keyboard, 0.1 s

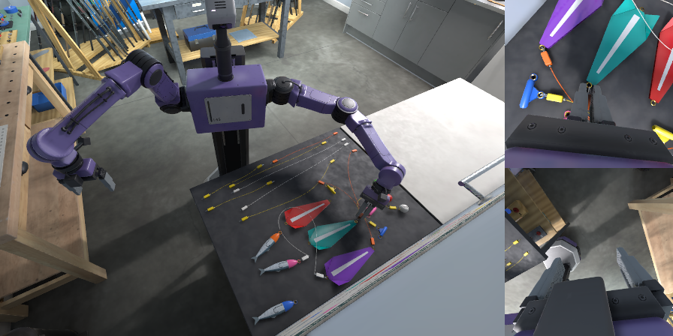R -510 661 400, 0 100 0, -99 0 -14, 94. L 456 902 417, -38 81 -44, -76 0 65, 11. Base. Camera 934, 0 81 59, 100 -1 0

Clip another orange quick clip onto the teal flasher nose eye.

L> a1 f4 x11
